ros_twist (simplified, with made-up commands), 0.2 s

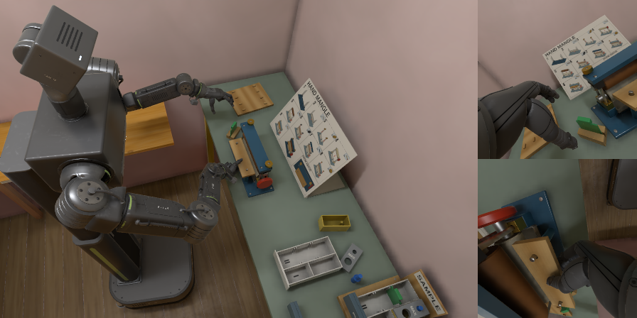R 499 141 933, 74 67 -6, -9 1 -100, 6, tips 13 26 105, 20 44 106, 6 45 106, -8 36 47, -18 35 43. L 455 379 1015, 33 -16 -93, -94 -17 -30, 74, tips 13 4 104, 20 -83 106, 6 -82 105, -8 -34 56, -18 -33 50. Base. Camera 353 -565 2050, 11 54 -83, 99 -14 3

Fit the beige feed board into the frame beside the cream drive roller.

right_twist: {linear: {x: 0.000, y: 0.000, z: 0.000}, angular: {x: 0.00, y: 0.00, z: 0.00}}
right_gripper: {position: 0.007}
right_thumb: {thumb_x: -0.003, thumb_y: -0.023, thumb_z: 0.005}
right_index: {index_x: 0.002, index_y: 0.013, index_z: 0.003}
right_middle: {middle_x: 0.001, middle_y: 0.010, middle_z: 0.003}
right_ring: {ring_x: 0.000, ring_y: 0.000, ring_z: 0.000}
right_little: {little_x: 0.000, little_y: 0.000, little_z: 0.000}
left_twist: {linear: {x: 0.000, y: 0.000, z: 0.000}, angular: {x: 0.00, y: 0.00, z: 0.00}}
left_gripper: {position: 0.074}
left_thumb: {thumb_x: 0.000, thumb_y: 0.000, thumb_z: 0.000}
left_index: {index_x: 0.000, index_y: 0.000, index_z: 0.000}
left_middle: {middle_x: 0.000, middle_y: 0.000, middle_z: 0.000}
left_ring: {ring_x: 0.000, ring_y: 0.000, ring_z: 0.000}
left_little: {little_x: 0.000, little_y: 0.000, little_z: 0.000}
cmd_vel: {linear: {x: 0.000, y: 0.000}, angular: {z: 0.00}}
